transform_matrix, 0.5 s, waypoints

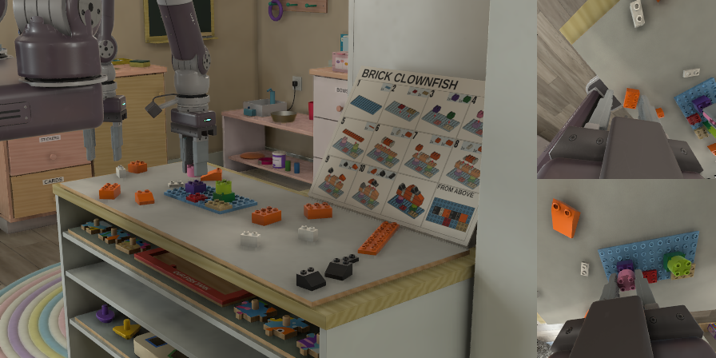R 441 46 68, 0 0 -100, 5 -100 0, 30. L 311 195 91, 0 0 -100, 71 -70 0, 46. Base. Camera -455 -1345 472, 60 76 -25, 79 -62 -1
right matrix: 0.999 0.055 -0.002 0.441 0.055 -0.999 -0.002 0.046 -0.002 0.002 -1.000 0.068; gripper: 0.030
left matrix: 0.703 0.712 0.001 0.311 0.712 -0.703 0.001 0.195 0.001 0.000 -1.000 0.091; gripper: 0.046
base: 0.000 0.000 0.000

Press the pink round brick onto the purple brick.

right matrix: 0.999 0.051 -0.003 0.441 0.051 -0.999 -0.001 0.047 -0.003 0.001 -1.000 0.062; gripper: 0.000
left matrix: 0.703 0.712 0.001 0.311 0.712 -0.703 0.000 0.195 0.001 0.000 -1.000 0.091
